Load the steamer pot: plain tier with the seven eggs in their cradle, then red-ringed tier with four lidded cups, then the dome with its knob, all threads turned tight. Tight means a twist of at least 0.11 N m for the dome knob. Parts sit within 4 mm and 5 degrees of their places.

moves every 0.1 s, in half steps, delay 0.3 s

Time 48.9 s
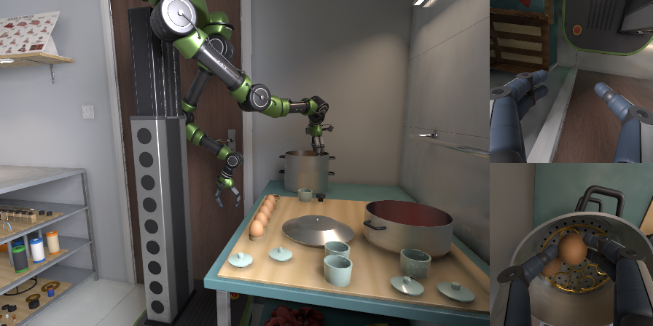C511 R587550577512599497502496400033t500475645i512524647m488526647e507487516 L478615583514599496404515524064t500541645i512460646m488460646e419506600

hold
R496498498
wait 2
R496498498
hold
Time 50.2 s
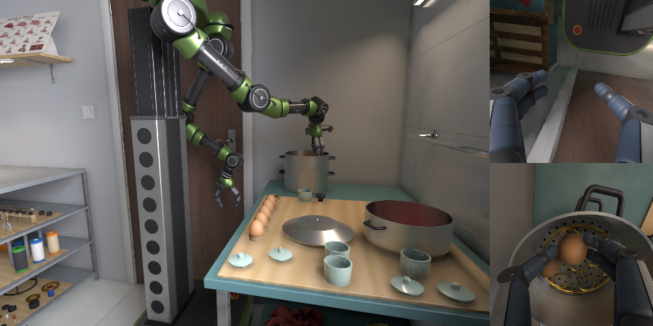C511 R587551577512599497502497400033t500475645i512524647m488526647e507487516 L478615583514599496404515524064t500541645i512460646m488460646e419506599

R496538498
R496532498
hold
R498506498
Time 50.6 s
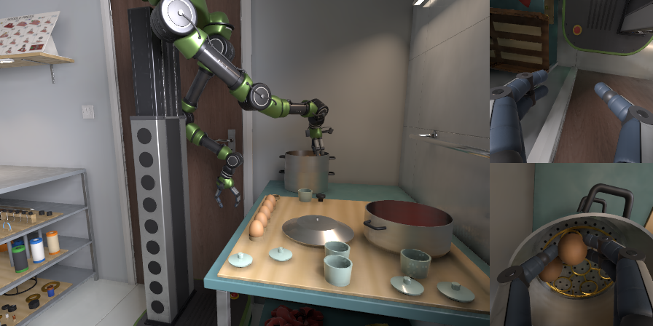C511 R587555578512599497502496400033t500475645i512524647m488526647e508485517 L478615583514599496404515524064t500541645i512460646m488460646e419506599

hold
hold
R498502498t500506499i500494499m500494499
R498500498t500502500i500498500m500498500
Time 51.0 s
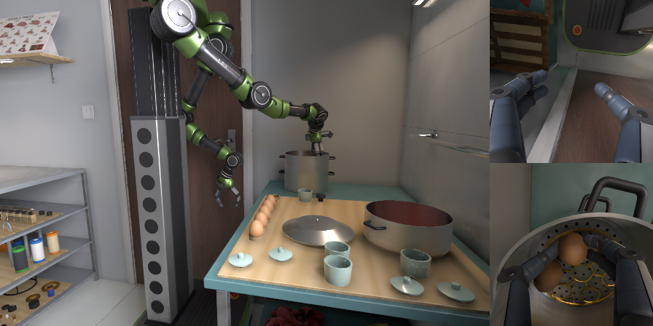C511 R587558578512599497502497400033t500475645i512524647m488526647e509484517 L477615583514599496404515524064t500541645i512460646m488460646e419506599

R498498498t500499500i500501500m500501500
R498496498t500498500i500502500m500502500
R496478496t500497500i500503500m500503500
R494454494500502500500t500497500i500504500m500503500
R483428481500506500500i500504500
R466416462500512502500t500498500m500501500
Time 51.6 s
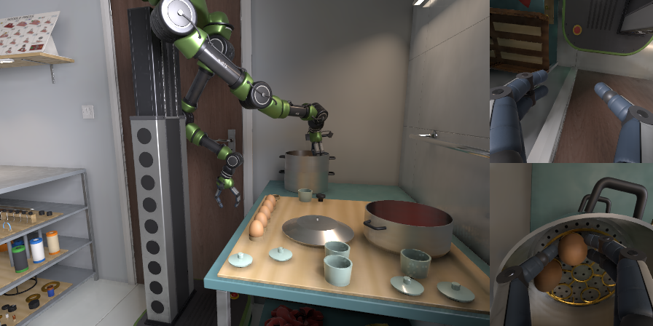C511 R588558578512599497502497400036t500473645i512525647m488528647e509484517 L478615583514599496404515524064t500541645i512460646m488460646e419506599

R443420431500522502500t500498500
R422432407500530504500
R405454386500538506500
R399472380500540506500
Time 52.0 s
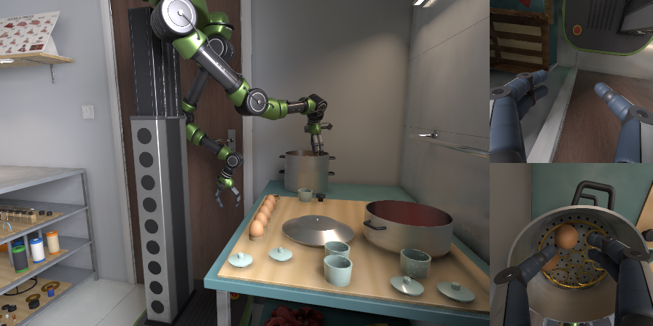C511 R585546574512599497498497400042t500470645i512529647m488530647e505491514 L478615583514599496404515524064t500541645i512460646m488460646e419506599

R395490375500544508500
R395500375500544508500
R395510375500546508500
R397518377500546506500
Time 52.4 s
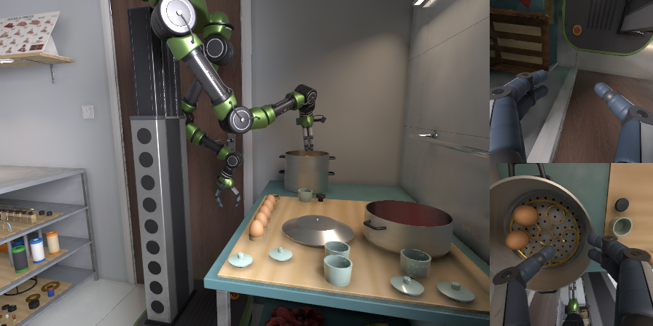C511 R569538556509600495477497403044t500469645i512530647m488530647e490507503 L478615583514599496404515524064t500541645i512460646m488460646e419506599

R397526377502546506500
R399534378502548506500
R399542380502550506500
R401552382502550504500
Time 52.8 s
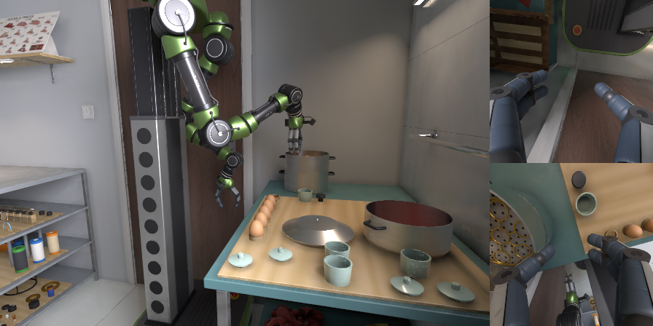C511 R552540535504600494452497412044t500469645i512530647m488530647e472517491 L478615583514599496404515524064t500541645i512460646m488460646e419506599

R405562386502550504500
R410572394502548504500
R424582409502544504500
R439586429500536502500
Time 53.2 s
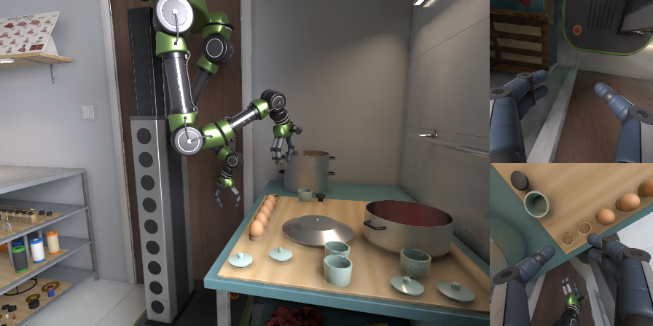C511 R533549512499600497427497432044t500469645i512530647m488530647e443522477 L477615583514599496404515524064t500541645i512460646m488460646e419506599

R462580452500524500500
R479566475500514500500
R492542490
R496520496
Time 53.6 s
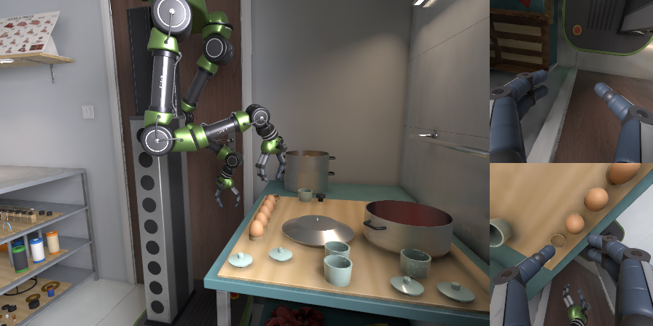C511 R522561499497600498414496449044t500469645i512530647m488530647e428521474 L477615583515599496404515524064t500541645i512460646m488460646e419506599

hold
hold
hold
hold
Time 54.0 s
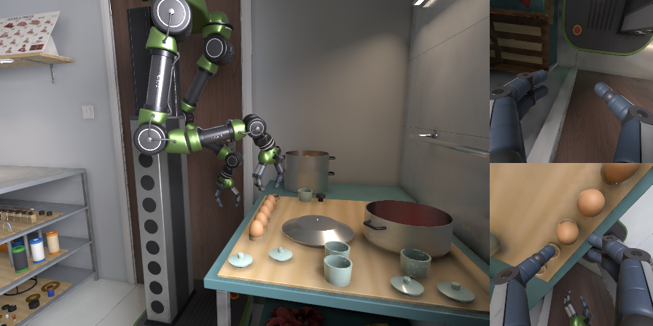C511 R521568497497600499412496453044t500469645i512530647m488530647e423520474 L477615583514599496404515524064t500541645i512460646m488460646e419506599

hold
R502500502
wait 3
R504504500t500497500i500503500m500503500
R508508498
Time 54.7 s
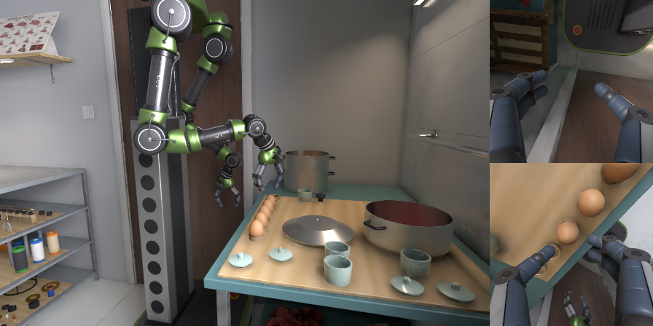C511 R521568497497600499412496453044t500469645i512530647m488530647e423520474 L477615583514599496404515524064t500541645i512460646m488460646e419506599

R512512499
R512516499
R508534498
R502550498
R498556500
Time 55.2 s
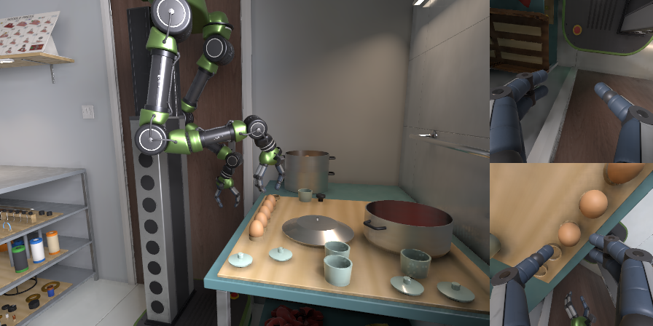C511 R522569497497600499412496453048t500466645i512532647m488533647e424520474 L477615583515599496404515524064t500541645i512460646m488460646e419506599

R498548500
R500530500
R500514500
hold
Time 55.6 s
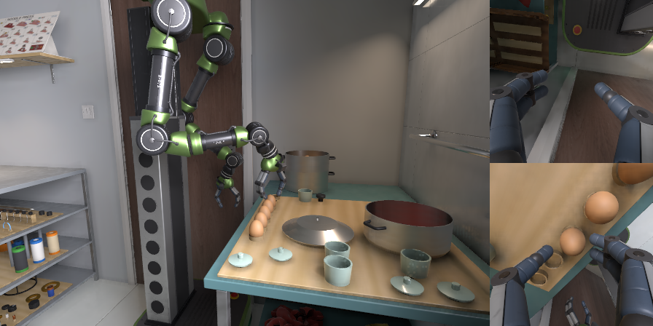C511 R523576497497600498412496453049t500466645i512532647m488533647e424520474 L477615583514599496404515524064t500541645i512460646m488460646e419506599

hold
Rt500504500i500495500m500495500
Rt500505500
Ri500495500m500495500
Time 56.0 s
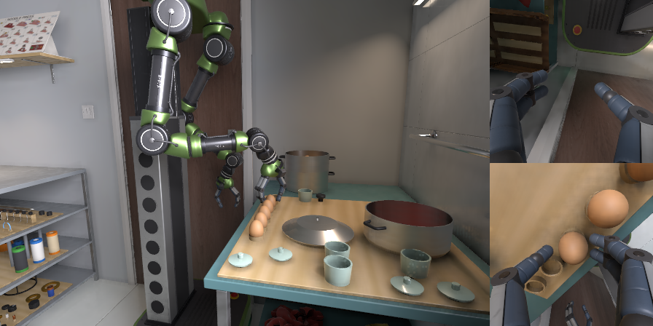C511 R523580497497600499412496453049t500466645i512532647m488533647e424520474 L477615583514599496404515524064t500541645i512460646m488460646e419506599

Rt500505500i500494500m500494500
Rt500505500i500494500m500495500
Rt500505500i500494500m500499500
Rt500505500i500500499
Rt500502500i500497499m500497499
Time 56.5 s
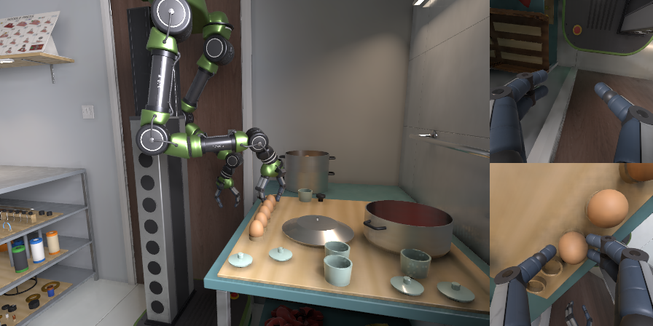C511 R523580497497600499412497453039t500471645i512527647m488528647e424520474 L477615583514599496404515524064t500541645i512460646m488460646e419506599

Rt500504498i500494498m500493498
Rt500507498i500491498m500490498
R500496500t500508497m500491498
R500472500
